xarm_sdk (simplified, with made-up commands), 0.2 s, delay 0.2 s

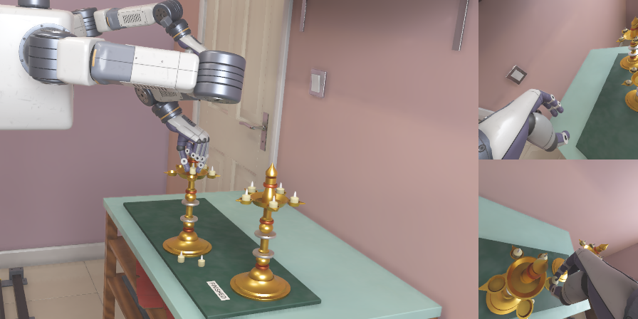R 420 -128 1054, 1 -2 -100, 87 -50 2, 4, tips 16 34 124, 15 61 126, 6 44 65, -10 42 57, -21 42 52. L 538 200 1233, 0 0 -100, -87 50 0, 36, tips 15 -21 125, 24 -72 126, 6 -73 126, -10 -40 66, -22 -39 60. Base. Camera -83 -1474 1440, 41 88 -24, 91 -40 8
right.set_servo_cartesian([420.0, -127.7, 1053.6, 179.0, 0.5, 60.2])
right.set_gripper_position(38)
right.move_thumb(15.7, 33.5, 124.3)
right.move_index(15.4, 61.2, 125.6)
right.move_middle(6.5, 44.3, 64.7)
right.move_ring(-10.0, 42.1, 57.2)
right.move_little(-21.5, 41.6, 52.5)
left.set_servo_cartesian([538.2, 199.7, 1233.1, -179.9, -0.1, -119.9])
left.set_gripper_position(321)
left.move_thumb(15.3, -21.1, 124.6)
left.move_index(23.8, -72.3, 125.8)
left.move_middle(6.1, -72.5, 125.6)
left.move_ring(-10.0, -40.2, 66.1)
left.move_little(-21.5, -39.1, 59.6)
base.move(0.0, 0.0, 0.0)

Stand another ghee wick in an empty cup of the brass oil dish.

right.set_servo_cartesian([418.8, -127.5, 1042.7, 176.9, 0.4, 60.2])
right.set_gripper_position(0)
right.move_thumb(16.8, 40.8, 122.2)
right.move_index(16.4, 54.2, 123.5)
right.move_middle(6.4, 44.3, 64.7)
right.move_ring(-10.4, 41.5, 57.3)
right.move_little(-21.2, 41.0, 52.8)
left.set_servo_cartesian([538.2, 200.0, 1232.8, -179.9, -0.1, -119.9])
left.set_gripper_position(324)
left.move_thumb(15.7, -20.9, 124.7)
left.move_index(23.8, -72.8, 125.9)
left.move_ring(-9.6, -40.2, 66.5)
left.move_little(-20.5, -38.7, 59.3)
